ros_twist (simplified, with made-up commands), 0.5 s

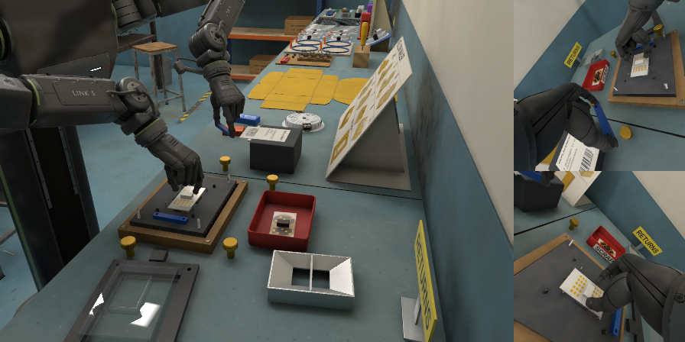R 462 -58 60, 0 0 -100, 97 24 0, 19, tips 13 18 105, 13 60 106, 6 38 53, -9 35 48, -18 35 43. L 435 129 117, 0 0 -100, -86 51 0, 43, tips 12 -1 104, 12 -76 105, 6 -38 53, -8 -36 47, -18 -35 43. Base. Camera 929 -600 473, -43 77 -47, 87 49 -1

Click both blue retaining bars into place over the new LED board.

right_twist: {linear: {x: 0.024, y: -0.096, z: 0.012}, angular: {x: 0.02, y: 0.00, z: -0.02}}
right_gripper: {position: 0.057}
right_thumb: {thumb_x: 0.000, thumb_y: -0.042, thumb_z: -0.002}
right_index: {index_x: 0.000, index_y: 0.042, index_z: -0.001}
right_middle: {middle_x: 0.000, middle_y: -0.002, middle_z: 0.012}
right_ring: {ring_x: 0.000, ring_y: -0.002, ring_z: 0.011}
right_little: {little_x: 0.000, little_y: 0.001, little_z: 0.005}
left_twist: {linear: {x: 0.000, y: 0.000, z: 0.000}, angular: {x: 0.00, y: 0.00, z: 0.00}}
left_gripper: {position: 0.028}
left_thumb: {thumb_x: 0.000, thumb_y: 0.000, thumb_z: 0.000}
left_index: {index_x: 0.000, index_y: 0.000, index_z: 0.000}
left_middle: {middle_x: 0.000, middle_y: 0.000, middle_z: 0.000}
left_ring: {ring_x: 0.000, ring_y: 0.000, ring_z: 0.000}
left_little: {little_x: 0.000, little_y: 0.000, little_z: 0.000}
cmd_vel: {linear: {x: 0.000, y: 0.000}, angular: {z: 0.000}}
